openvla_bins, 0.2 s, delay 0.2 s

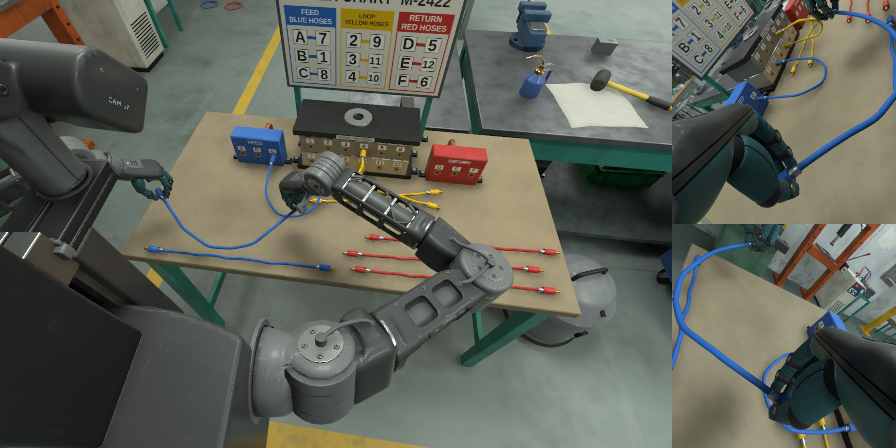R -106 -49 880, 3 52 85, -77 -53 35, 11, tips 15 30 125, 24 55 125, 6 58 126, -10 43 56. L -488 -84 906, -1 52 85, -84 46 -29, 11, tips 15 -30 125, 24 -55 125, 7 -57 126, -10 -43 56. Base. Camera 1652, 0 -58 -82

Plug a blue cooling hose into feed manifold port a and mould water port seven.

125 127 129 128 123 121 0 128 128 128 128 128 128 128 128 128 128 128 128 130 127 128 128 132 133 1 128 128 128 128 128 128 128 128 128 128 128 128 128 128 128
